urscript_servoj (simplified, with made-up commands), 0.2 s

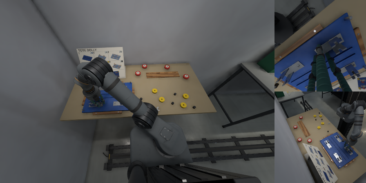R joints -47 -11 42 95 -14 51 -142, 385 452 39, 0 -1 -100, -12 99 -1, 41. Torso joints 732. Base. Camera 11 164 734, 56 -4 -83, -6 -100 0
servoj([-0.8183, -0.1870, 0.7324, 1.6502, -0.2496, 0.8949, -2.4856])
rq_move(172)
set_torso([0.732])
set_base([0.000, 0.000, 0.0000])

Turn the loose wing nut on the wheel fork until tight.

servoj([-0.8146, -0.1937, 0.7319, 1.6507, -0.2505, 0.8919, -2.5143])
rq_move(252)
set_base([0.000, 0.000, 0.0001])
